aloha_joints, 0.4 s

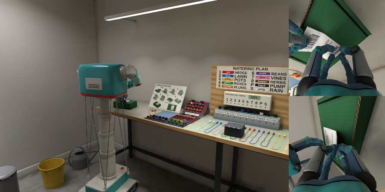R joints 73 -1 -97 87 23 -92 -19, 415 75 949, 75 -2 -66, -46 71 -54, 0, tips 0 -7 122, 6 0 123, 0 6 123, -7 0 123. L joints 63 25 -63 76 -113 88 143, 497 103 956, 0 -1 -100, 9 100 -1, 20, tips 0 17 123, 16 0 123, 0 -17 123, -17 0 123. Torso joints 585. Base. Camera -1503 -1262 1454, 86 47 -20, 48 -88 -2
[1.091, 0.440, -1.101, 1.322, -1.981, 1.528, 2.494, 0.16, 0.000, 0.017, 0.123, 0.016, 0.000, 0.123, 0.000, -0.017, 0.123, -0.017, 0.000, 0.123, 1.266, -0.022, -1.697, 1.522, 0.408, -1.598, -0.331, 0.00, 0.000, -0.007, 0.122, 0.006, 0.000, 0.123, 0.000, 0.006, 0.123, -0.007, 0.000, 0.123, 0.585, 0.000, 0.000, 0.000]

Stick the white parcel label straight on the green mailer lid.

[1.092, 0.434, -1.102, 1.315, -1.983, 1.524, 2.493, 0.16, 0.000, 0.017, 0.123, 0.016, 0.000, 0.123, 0.000, -0.017, 0.123, -0.016, 0.000, 0.123, 1.264, -0.018, -1.687, 1.523, 0.424, -1.589, -0.340, 0.00, 0.001, 0.002, 0.117, -0.019, 0.000, 0.104, 0.000, -0.013, 0.110, 0.005, -0.002, 0.115, 0.585, 0.000, 0.000, 0.001]
